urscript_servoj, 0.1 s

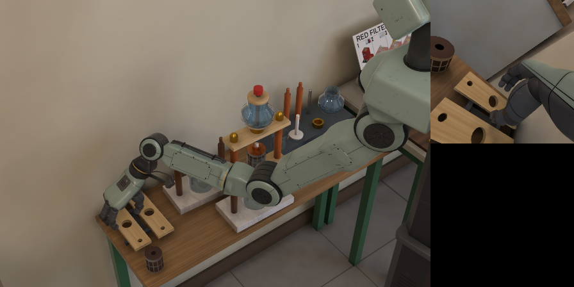R joints -21 35 64 28 -74 -63, 677 336 65, 14 -4 -99, 17 99 -2, 62, tips 19 15 149, 31 97 150, 8 97 150, -13 48 79. Torso joints 580. Base. Camera -410 994 1509, 53 -51 -68, -71 -71 -2
servoj([-0.3737, 0.6037, 1.1211, 0.4811, -1.2919, -1.1073])
rq_move(117)
set_thumb([0.019, 0.015, 0.149])
set_index([0.031, 0.097, 0.150])
set_middle([0.008, 0.097, 0.150])
set_ring([-0.013, 0.048, 0.079])
set_torso([0.580])
set_base([0.000, 0.000, 0.0000])

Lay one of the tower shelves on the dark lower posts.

servoj([-0.3754, 0.6028, 1.0699, 0.4875, -1.2430, -1.1294])
rq_move(116)
set_middle([0.008, 0.096, 0.150])
set_ring([-0.013, 0.048, 0.080])
